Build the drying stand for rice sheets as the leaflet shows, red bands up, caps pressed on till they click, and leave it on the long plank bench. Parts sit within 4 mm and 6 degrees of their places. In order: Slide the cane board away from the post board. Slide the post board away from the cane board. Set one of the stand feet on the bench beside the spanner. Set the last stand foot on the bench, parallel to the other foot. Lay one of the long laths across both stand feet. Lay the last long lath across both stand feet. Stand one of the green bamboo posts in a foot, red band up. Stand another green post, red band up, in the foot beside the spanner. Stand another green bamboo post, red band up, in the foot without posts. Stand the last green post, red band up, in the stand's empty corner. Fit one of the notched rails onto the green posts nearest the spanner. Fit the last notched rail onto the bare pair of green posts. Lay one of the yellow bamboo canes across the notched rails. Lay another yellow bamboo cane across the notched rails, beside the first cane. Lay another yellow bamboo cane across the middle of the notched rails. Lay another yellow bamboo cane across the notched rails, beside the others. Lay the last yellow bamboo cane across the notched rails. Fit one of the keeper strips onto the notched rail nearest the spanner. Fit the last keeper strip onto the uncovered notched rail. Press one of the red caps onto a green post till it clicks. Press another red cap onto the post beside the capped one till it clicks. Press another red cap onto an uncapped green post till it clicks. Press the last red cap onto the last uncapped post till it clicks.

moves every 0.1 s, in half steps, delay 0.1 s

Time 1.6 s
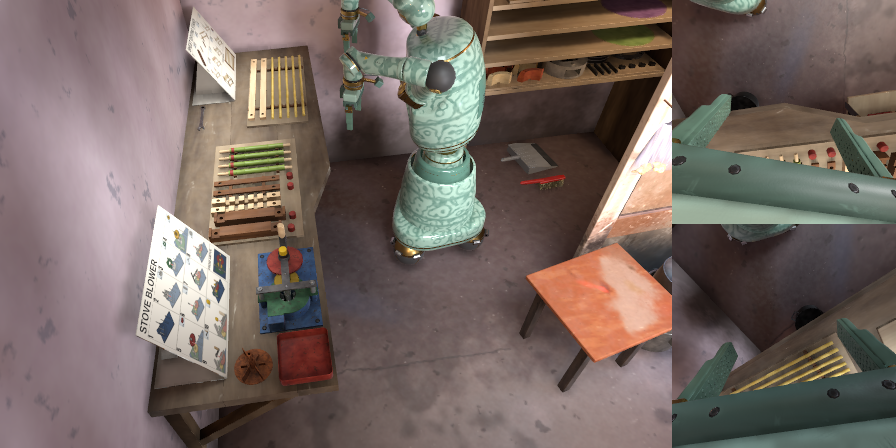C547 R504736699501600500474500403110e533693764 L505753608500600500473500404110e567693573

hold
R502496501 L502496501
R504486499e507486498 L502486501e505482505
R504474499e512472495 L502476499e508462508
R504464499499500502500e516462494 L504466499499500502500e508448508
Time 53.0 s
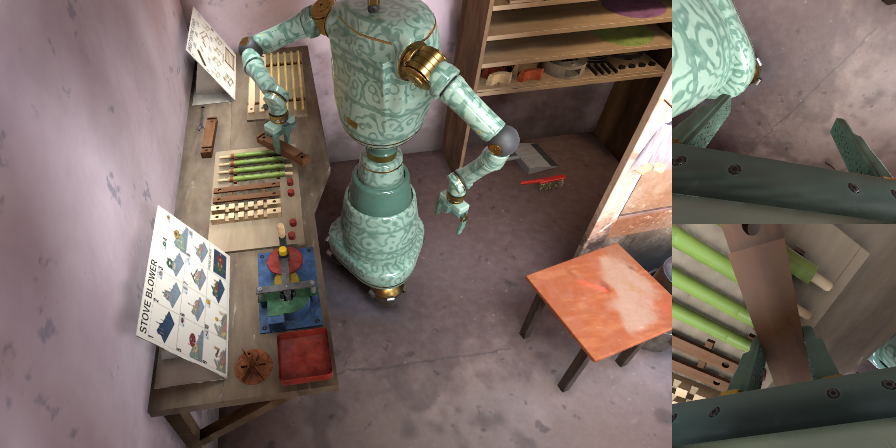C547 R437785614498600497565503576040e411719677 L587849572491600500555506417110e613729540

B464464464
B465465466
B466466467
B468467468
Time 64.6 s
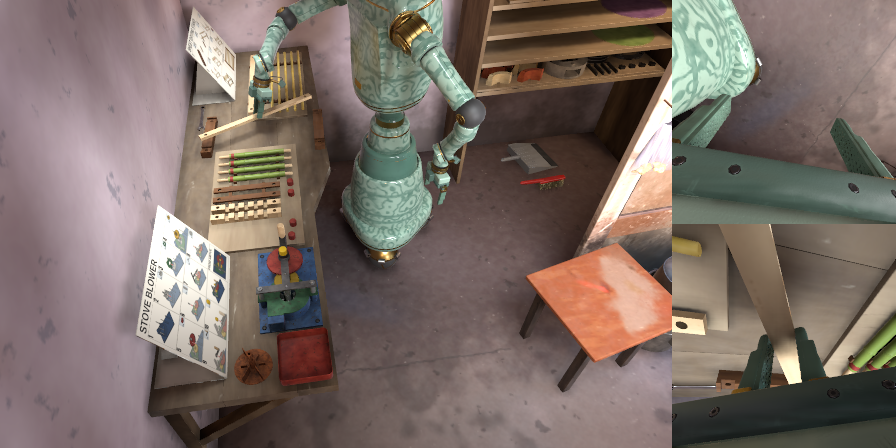C547 R408787666476595483550497414025e439724745 L580849612491600503532505405110e596729577

R521504397501538502500
R519506402501536502500
R515510420501534504500
R514516443499530503500
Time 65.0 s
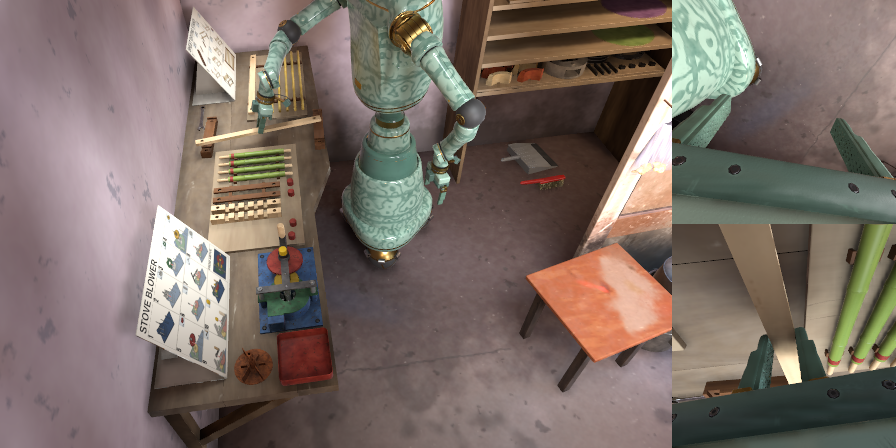C547 R412789643471595492524500403025e444725717 L580849612491600503532505405110e596729577

R507520469498522501500
R503522490500512500500
R500514500
hold
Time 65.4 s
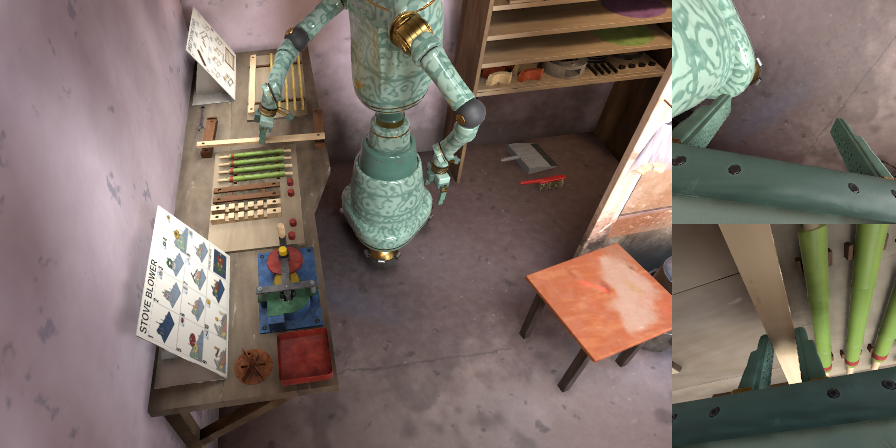C547 R414793635469595498507500400025e451725704 L580849612491600503532506405110e596729577

hold
hold
hold
E509500
E531500
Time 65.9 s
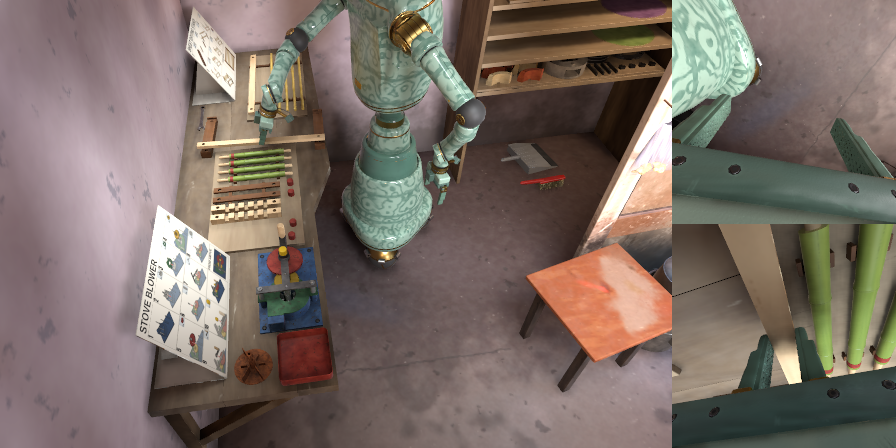C547 R414794635469595498507500400025e451725704 L580849612491600503532506405110e596729577

E558500
E574500
E568500
hold
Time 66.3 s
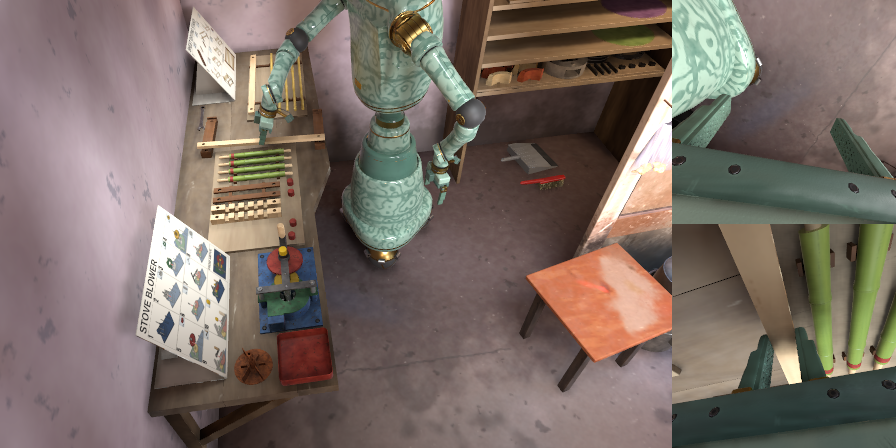C547 R414794635469595498507500400025e451725704 L580849612491600503532506405110e596729577

hold
hold
hold
hold
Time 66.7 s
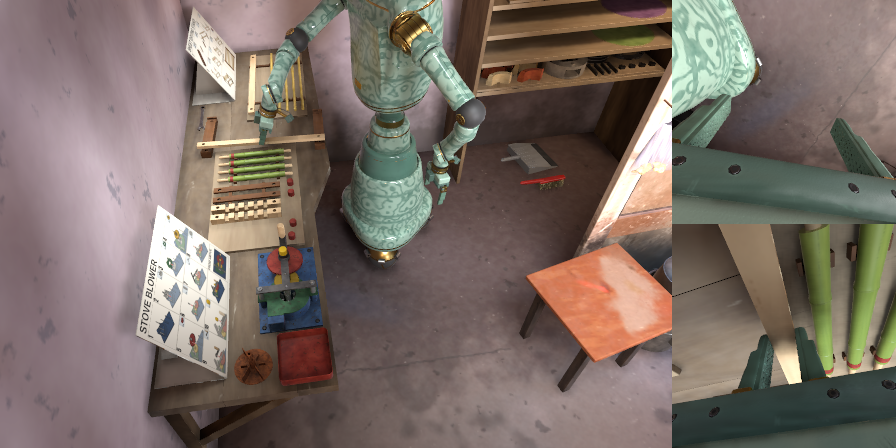C547 R414794635469595498507500400025e451725704 L580849612491600503532506405110e596729577

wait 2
R504506502500502500500
R506512502
R504514500
R502512500500500498500
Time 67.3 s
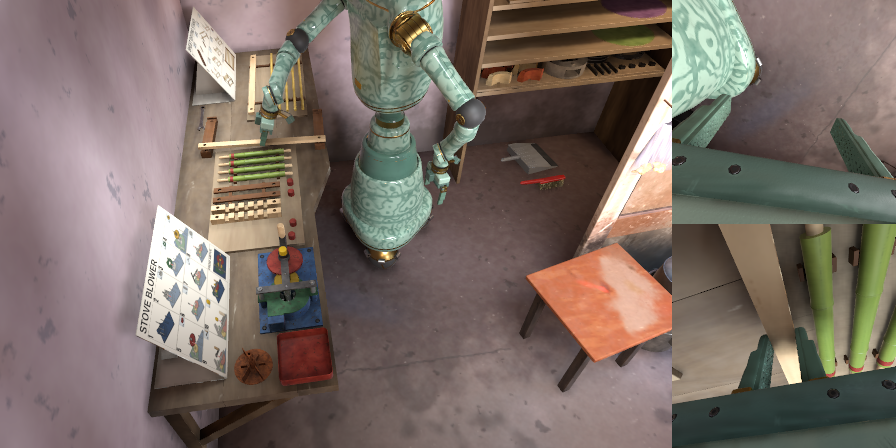C547 R415796635469595498506500400025e452726703 L580849612491600503532506405110e596729577

R500508502
R500504504
R500506506500500500500
hold
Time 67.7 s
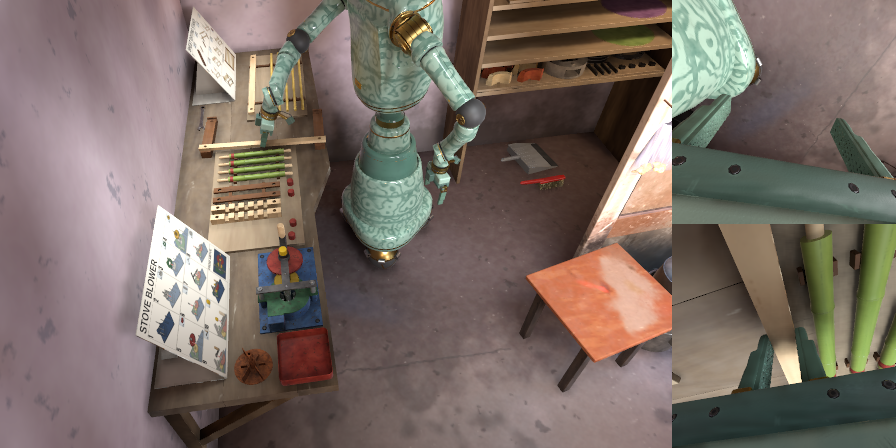C547 R415797635469595498506500400025e452726703 L580849612491600503532506405110e596729577

R500508506
R498506500
R498506498
R498508498
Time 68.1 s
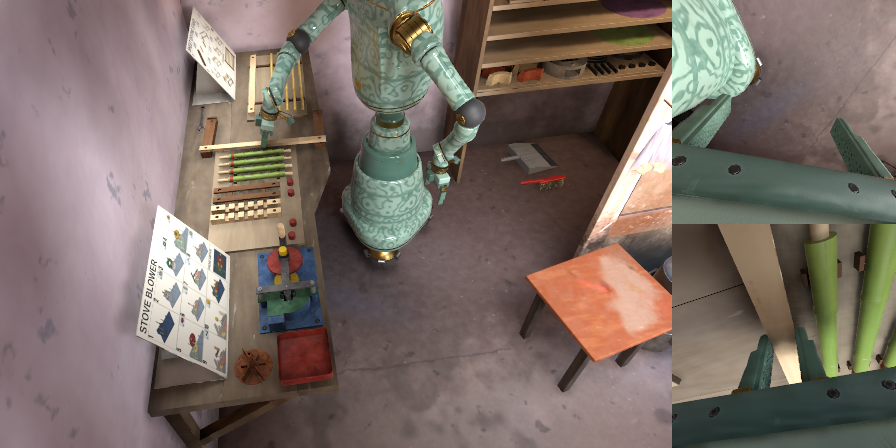C547 R415797635470595498506500400025e452727703 L580849612491600503532506405110e596729577

R498510500
R498512500
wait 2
R500508502500500502500
R500504504
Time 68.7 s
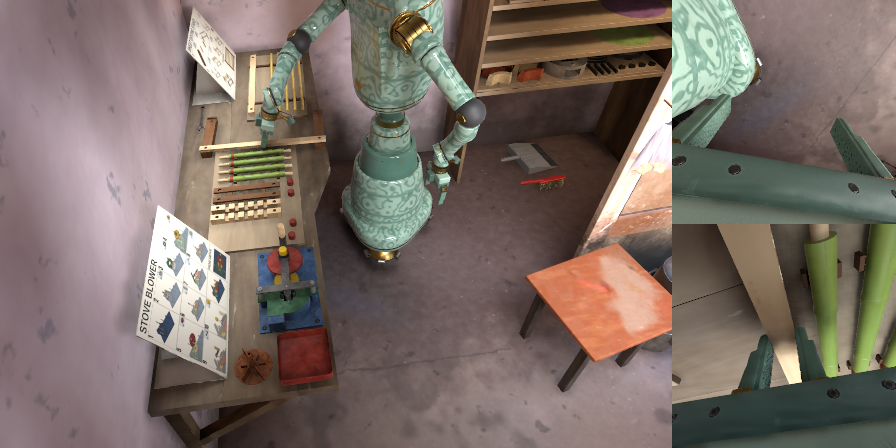C547 R415797635470595498506500400025e453727703 L580849612491600503532505405110e596729577

R500502504500500502500
hold
hold
hold
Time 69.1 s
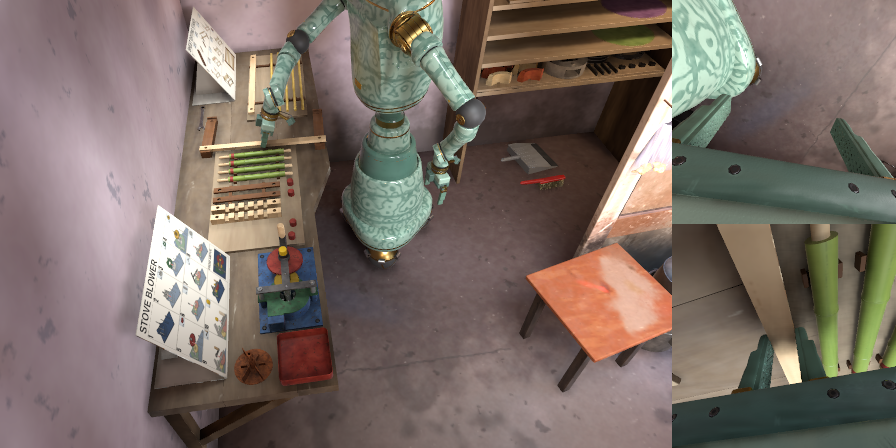C547 R415798636468595498506500400025e452727704 L580849612491600503532506405110e596729577

R500498500
R500500498
hold
hold
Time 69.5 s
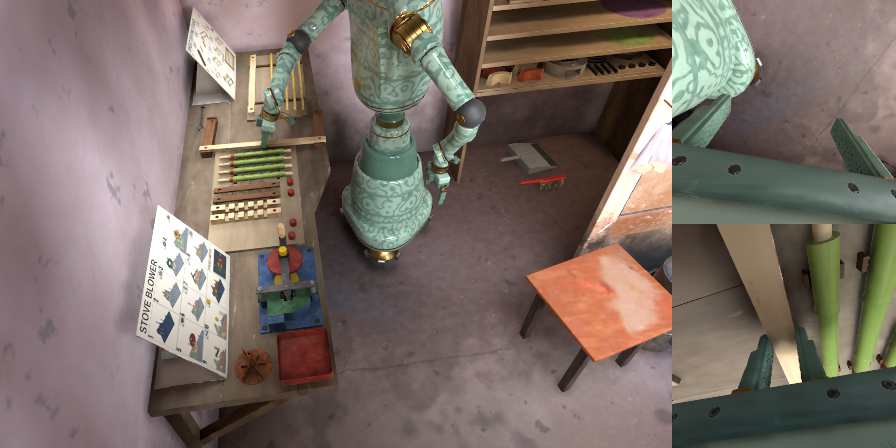C547 R415798635468595498506500400025e453727703 L580849612491600503532506405110e596729577

R500500498
hold
hold
hold
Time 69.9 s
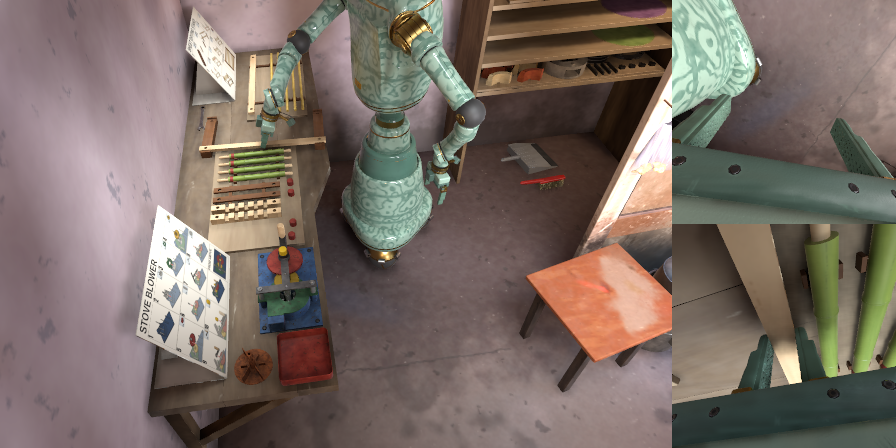C547 R415798635468595499506500400025e453727703 L580849612491600503532506405110e596729577

R500500502
hold
R500500504
hold
R500502502
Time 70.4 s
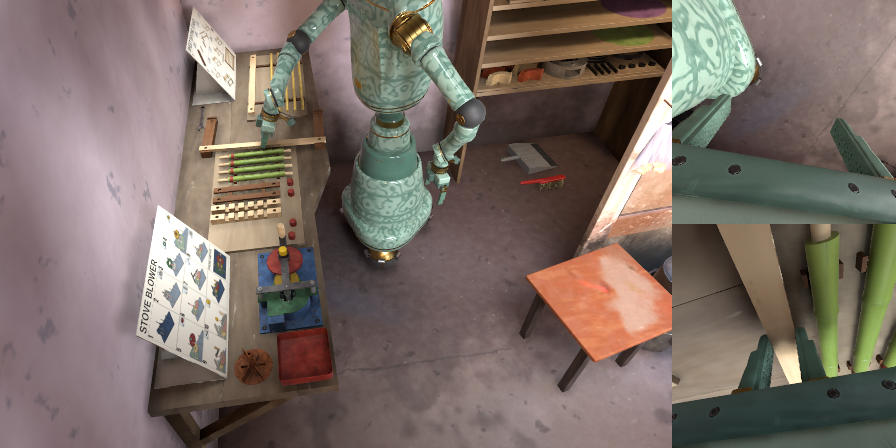C547 R415798635468595498506500400025e453727703 L580849612491600503532506405110e596729577

R500504500
R502504500
hold
hold
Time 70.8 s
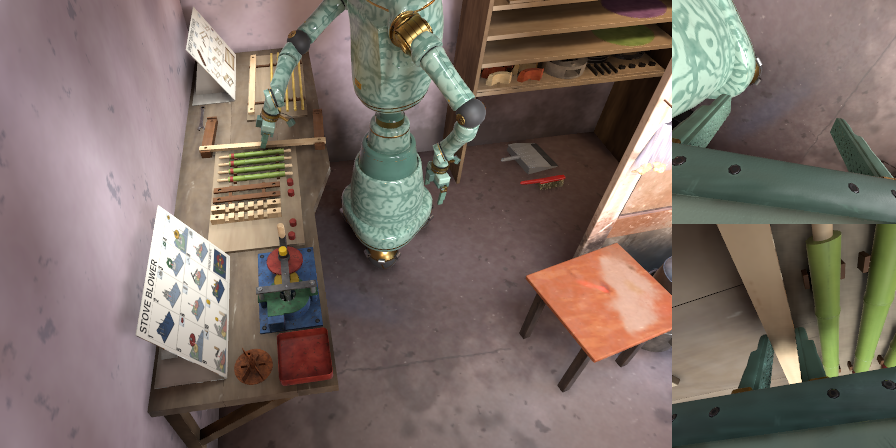C547 R414798635467595499506500400025e453727703 L580849612491600503532506405110e596729577

R502504500500500498515
hold
hold
hold
R500498502
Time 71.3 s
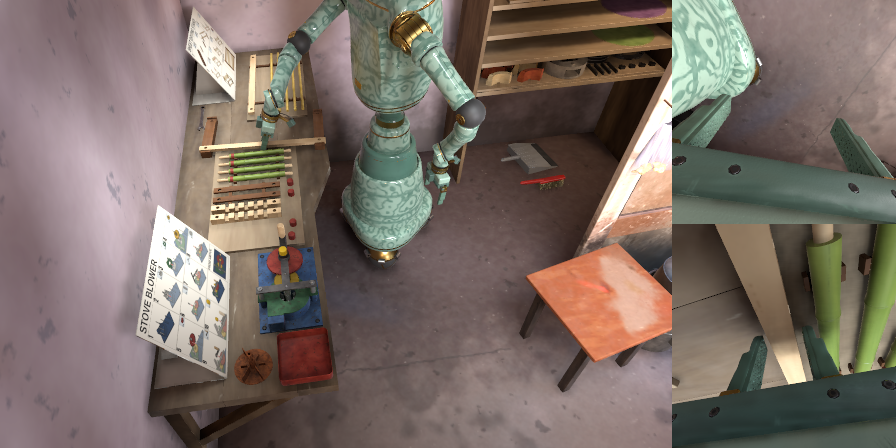C547 R415799635468595499506501400040e453727703 L580849612491600503532506405110e596729577

hold
hold
hold
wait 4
R500478502
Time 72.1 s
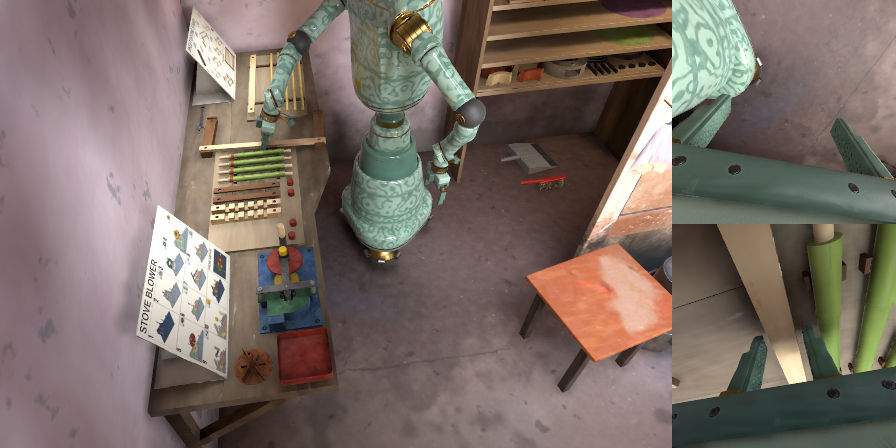C547 R415799636468595498506500400040e453727703 L580849612491600503532506405110e596729577

R500458506500496500500e475482521
R495460520502482498500
R486472543506470494500
R476480565508466492500
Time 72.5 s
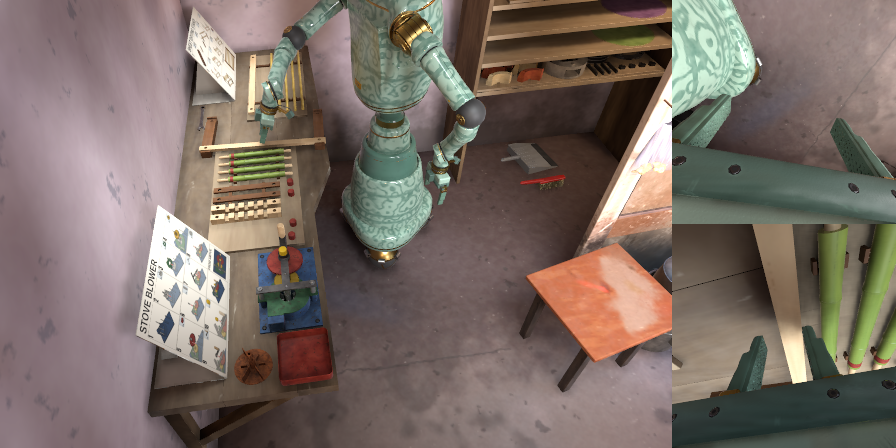C547 R414792639469595497515501401040e448725708 L580849612491600503532506405110e596729577

R469488581508466492500
R465492593508464492500
R466494599508464492500
R466496601508464492500
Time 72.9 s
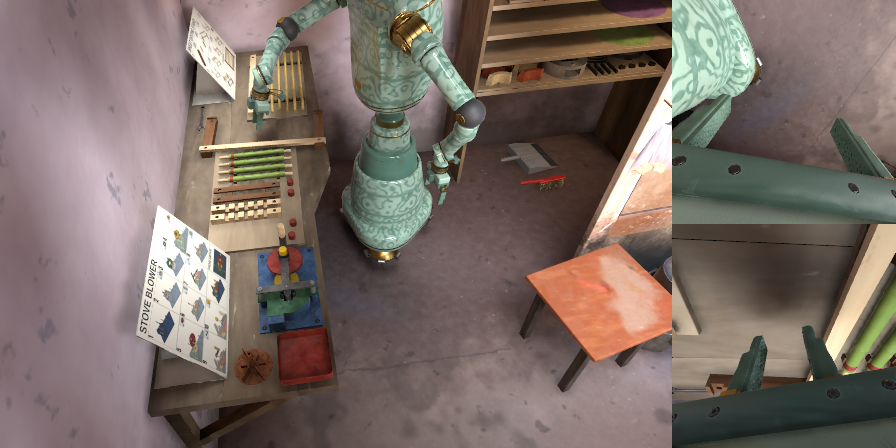C547 R407789657476597494541505409040e441724726 L580849612491600503532506405110e596729577

R468498599508464494500
R468498599508466494500
R468496599508466494500
R470494599508464494500
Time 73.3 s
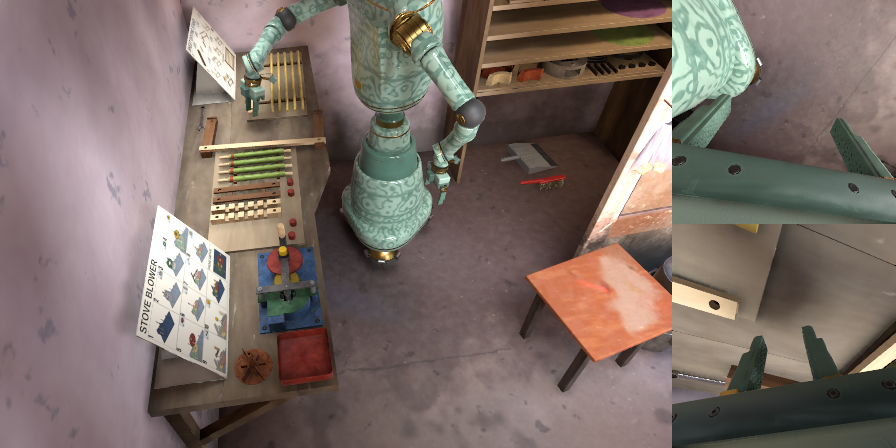C547 R399788679482598494565507424040e438723746 L580849612491600503532506405110e596729577

R472494599508464494500
R474492599508464494500
R478490601506466494500
R484490601506466494500
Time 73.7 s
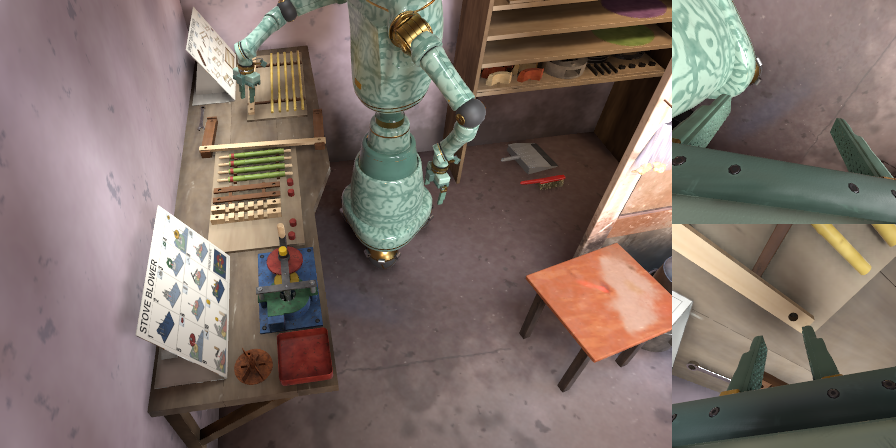C547 R393787701488599495583507445040e439720761 L580849612491600503532506405110e596729577

R488490599506464496500
R494492598506464496500e516478559
R499492596506464496500
R503490596504464496500
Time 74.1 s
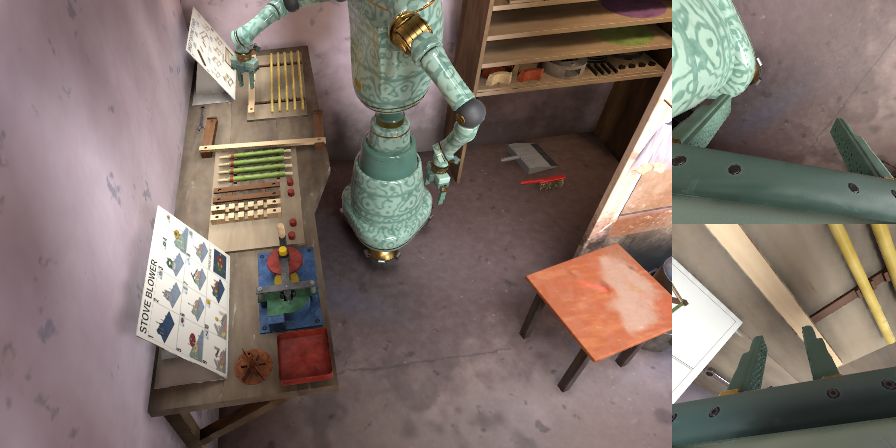C547 R391785723493600496595505470040e443716775 L580849612491600503532506405110e596729577

R505492596504464494500
R503492596506466494500
R503494590506468496500
R503494572504474496500
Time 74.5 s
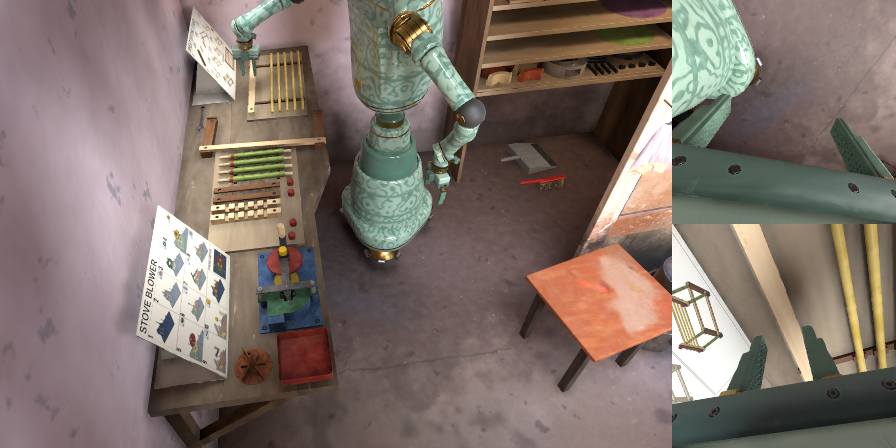C547 R391783745498600498600502497040e448712787 L580849612491600503532505405110e596729577

R500496552504482496500
R499498526502490498500
hold
hold
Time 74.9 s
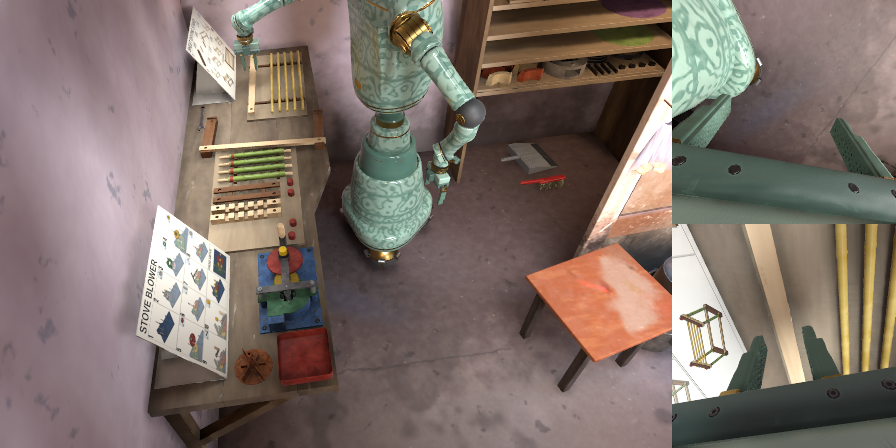C547 R392782754500600499600500509040e451710791 L580849612491600503532505405110e596729577

hold
R498516500502500500506
R498534500
R498544498
R498548500
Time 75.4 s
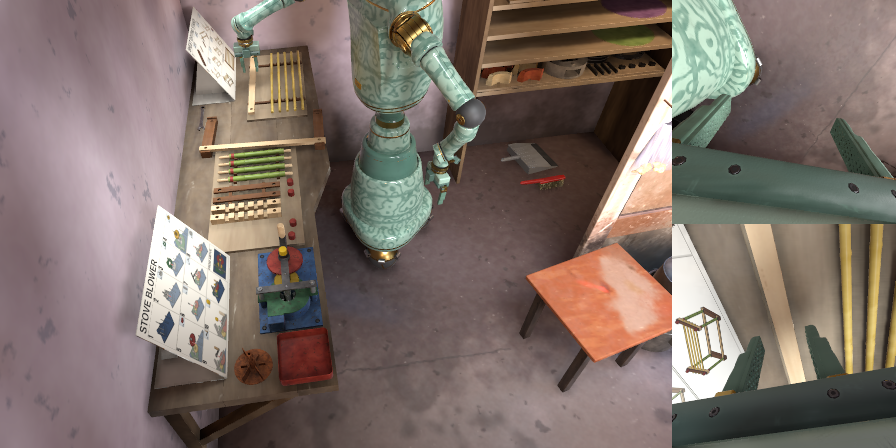C547 R391786754500600500600500509046e451712790 L580849612491600503532506405110e596729577

R498544500500500502500
R500538500
R500532500
R500528500
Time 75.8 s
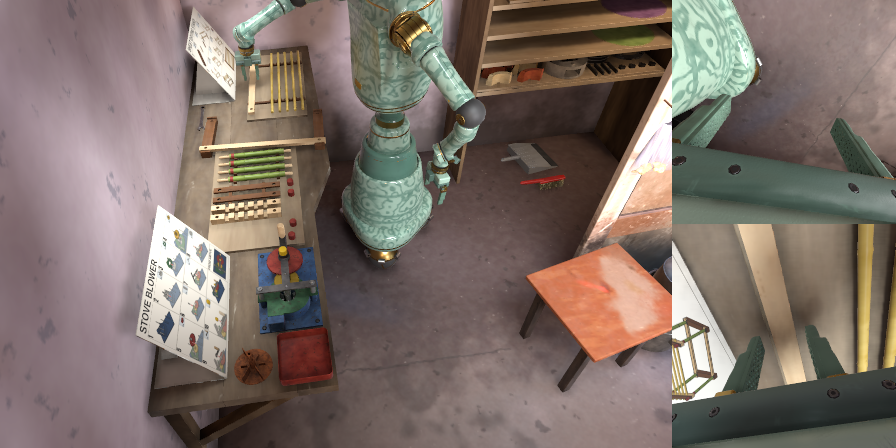C547 R391796754500600500600500509046e450716787 L580849612491600503532506405110e596729577

R500514500
hold
hold
hold
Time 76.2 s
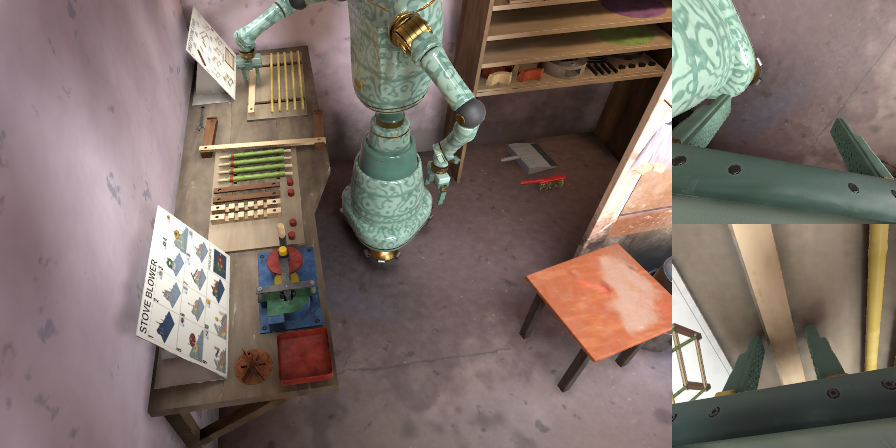C547 R391800754500600500600500509046e450718786 L580849612491600503532506405110e596729577

R500500500500500500460
R500500500500500500460
R500500500500500500460
R500498500500500500490
R500498500500500500490
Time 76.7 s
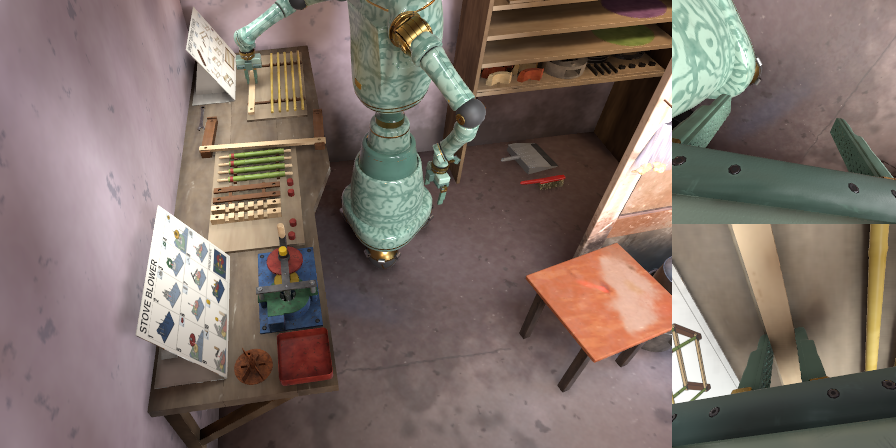C547 R391800754500600500600500509025e450718786 L580849612491600503532505405110e596729577

R500498500500500500490
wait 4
R502480500
R502462500500498500500
R502464500500488500500
R506474502498478500500
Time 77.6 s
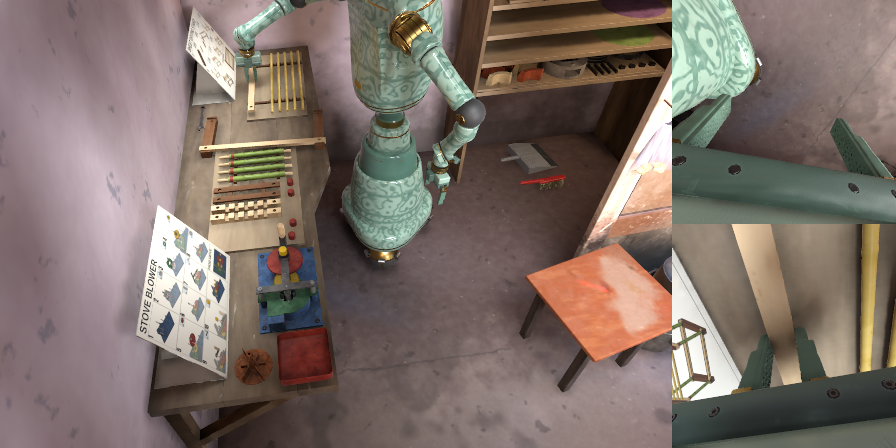C547 R391796754500600500599500510025e450716788 L580849612491600503532505405110e596729577

R514482503496472500500
R520488505494472498500
R524490505496470498500
R526488505498468498500
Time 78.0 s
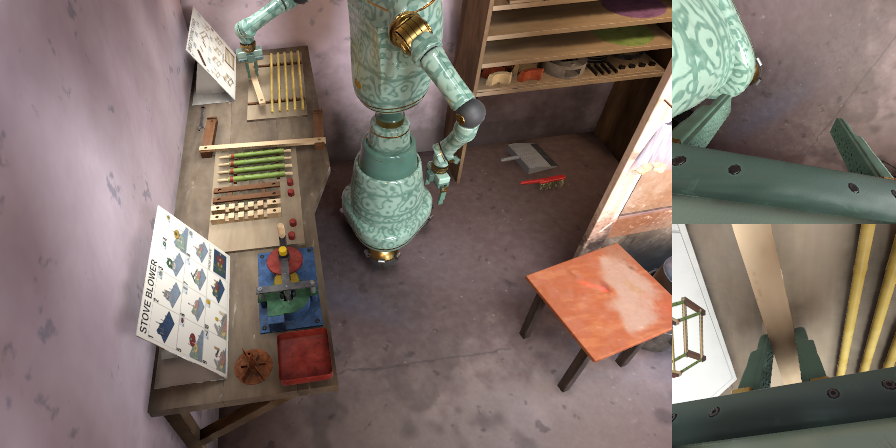C547 R394791754500600497596501529025e453714791 L580849612491600503532505405110e596729577

R524486505498470498500
R522488505498474500500
R518490505500478500500
R512490502500484500500
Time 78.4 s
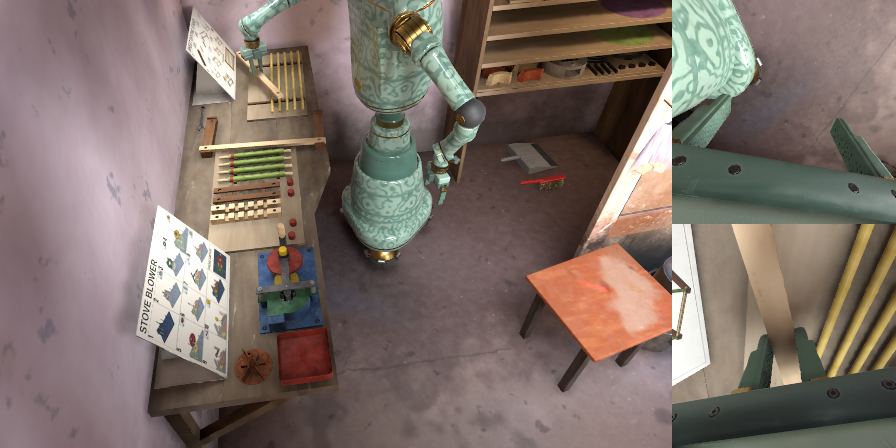C547 R399789755501600496586501551025e456712796 L580849612491600503532506405110e596729577

R506494500500492500500
R502498500
hold
hold
hold
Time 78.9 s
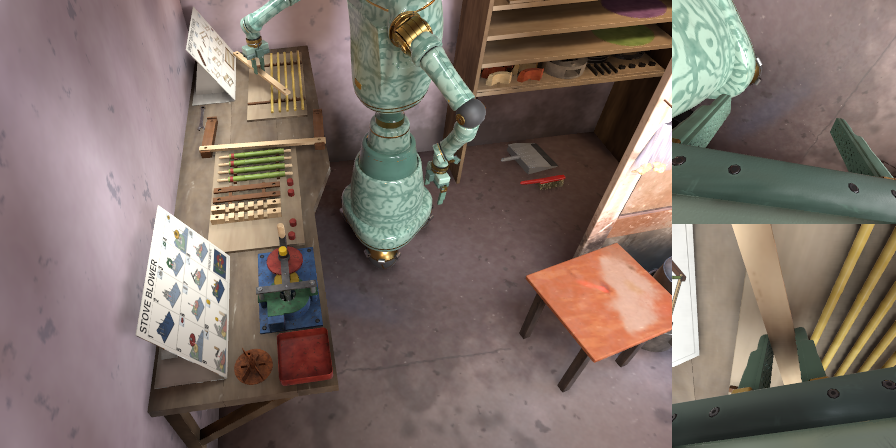C547 R401788756502600496582501557025e457711797 L580849612491600503532505405110e596729577

B502504499
B505511497
B508518494
B511525492
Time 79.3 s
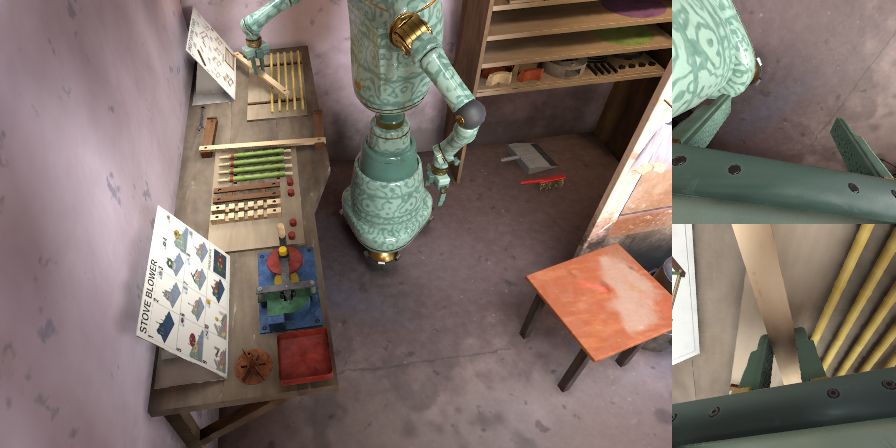C547 R401788753502600496583501556025e457711795 L579848609491600503531505405110e596729574

B514532490
B517538488
B520544487
B523549485
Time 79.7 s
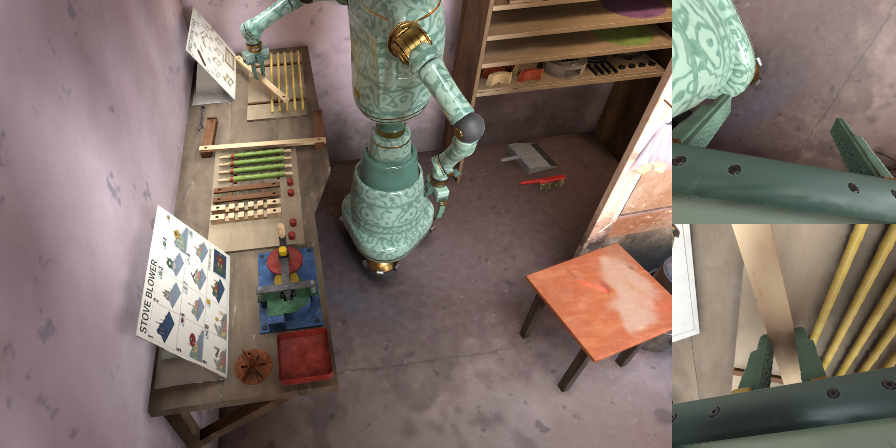C547 R402788741501600496584501554025e460711782 L576849591491600503528505404110e591729558

B525554483
B526557482
B527560482
B528562481
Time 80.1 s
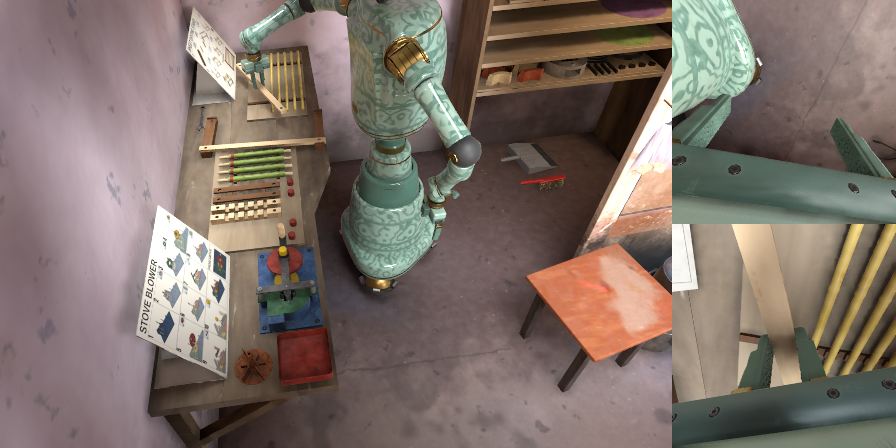C547 R404788722501600496587501549025e463711761 L569849562491600504523505403110e583729529

B529563481
B529562481
B528561481
B527560482
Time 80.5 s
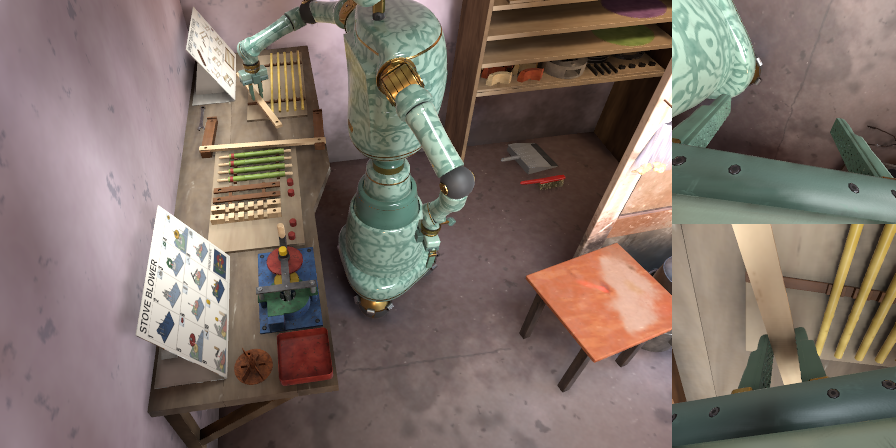C547 R404788699501600496590501544025e465711735 L559849530491600504517506402110e571729497

B526557483
B524553484
B522549485
B520543486
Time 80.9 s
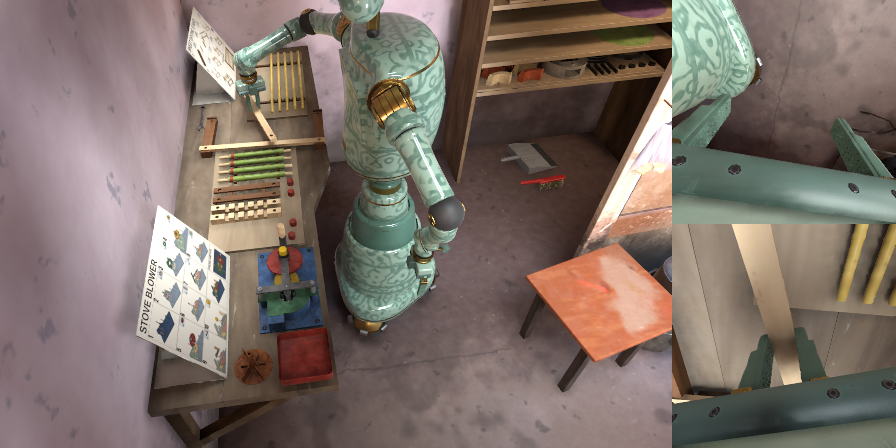C547 R403788679501600496592501539025e466711711 L549849502492600505512506401110e559729468

B517537488
B514531491
B511524493
B507517495
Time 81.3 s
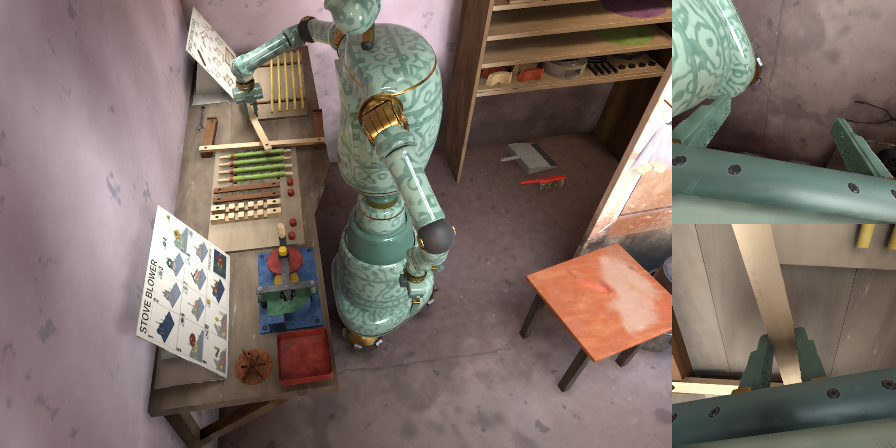C547 R402788667501600496593501536025e466711695 L542849485492600505508506401110e550729449

B504509497
hold
hold
hold
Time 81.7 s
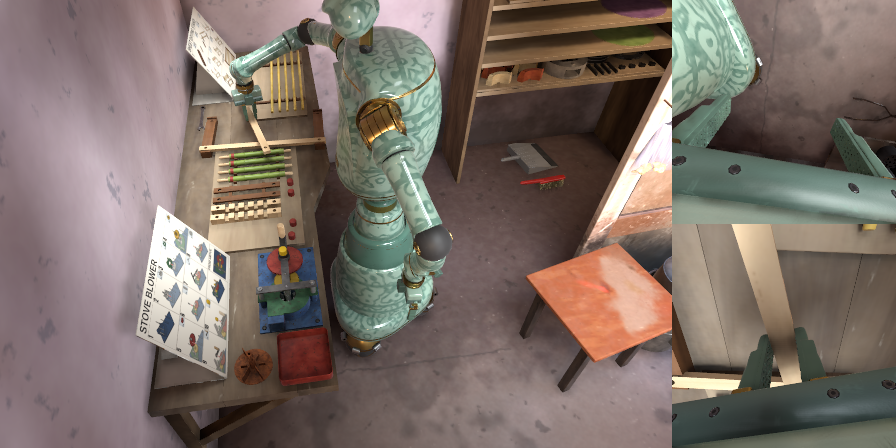C547 R401788665501600496594501535025e466711691 L540849482492600505508506400110e547729443

hold
R504498501500492500500
R509498504500482500500
R512498507500476500500
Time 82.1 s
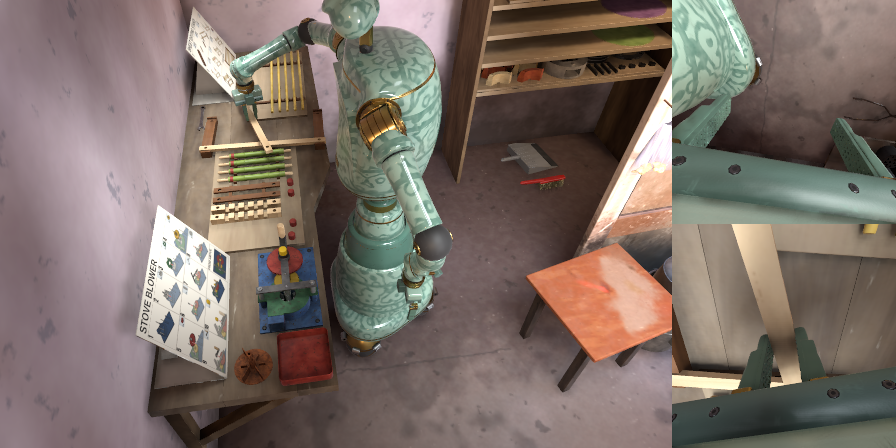C547 R402788665501600496592501540025e466711691 L540849482492600505508506400110e547729444

R513498511500470500500
R515498515502468499500
R515500515502466499500
R513500517500466500500
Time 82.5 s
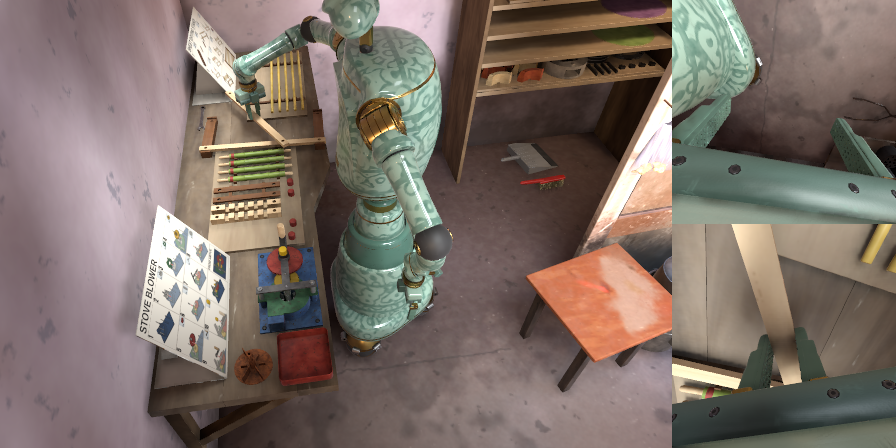C547 R405788667502600497580500560025e468710693 L540849482492600505508506400110e548729444

R512498519500468500500
R510500520502468499500
R508500521502466501500
R508500521502466501500
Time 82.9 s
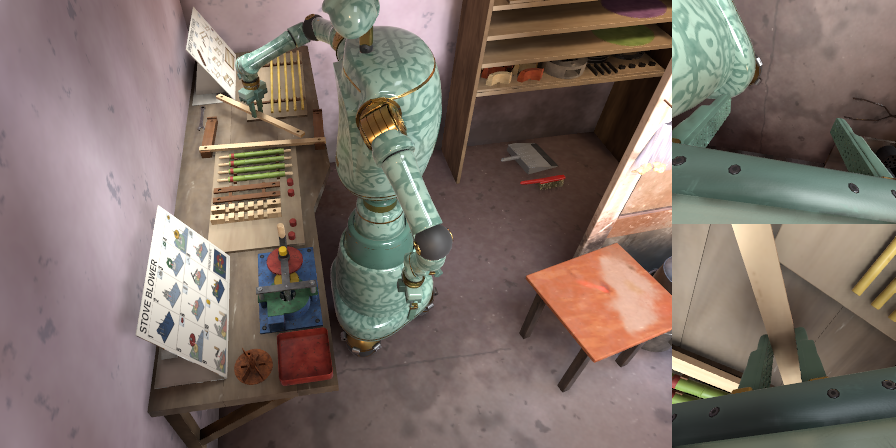C547 R407788672503600498561500579025e471709694 L540849482492600505508506400110e548729444

R509502522502466501500
R509504522501466502500
R507502523501468502500
R507502525502468501500
